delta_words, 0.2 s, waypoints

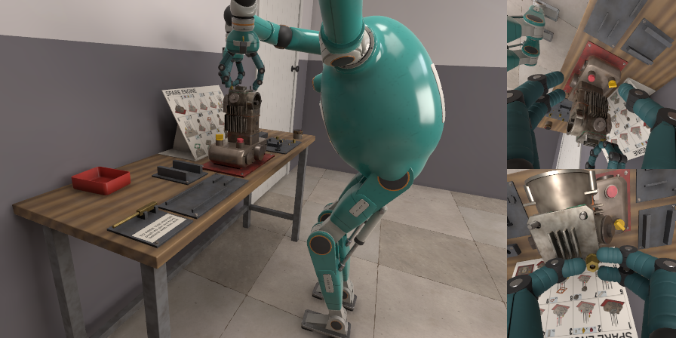R -72 87 1163, 0 100 0, -54 0 -84, 11, tips 0 -15 130, 12 13 130, -12 14 131. L -32 61 930, 0 97 26, -100 0 0, 63, tips 0 41 145, 12 -39 147, -12 -39 147. Base. Camera 1063, 1 33 94, 100 -4 0

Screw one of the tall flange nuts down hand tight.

R down 1 away 3 ccw 31 close 1t500500499i500499500m500501500 L right 0 open 1t500500500i500499500m500500500 B500500500
